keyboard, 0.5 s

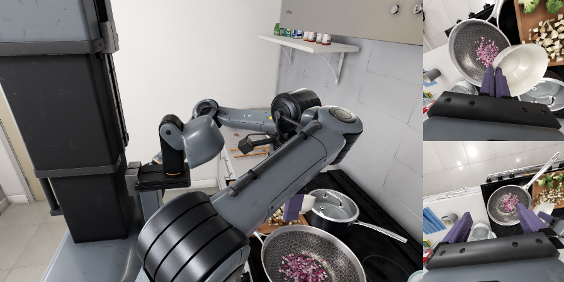R 152 365 424, 0 100 0, -12 0 99, 94. L 285 564 660, 0 95 -30, 38 28 88, 6. Base. Camera 803, -1 46 89, 100 1 0

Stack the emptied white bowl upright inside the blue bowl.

L> d3 f20 w30 i19 e4 l3 x6
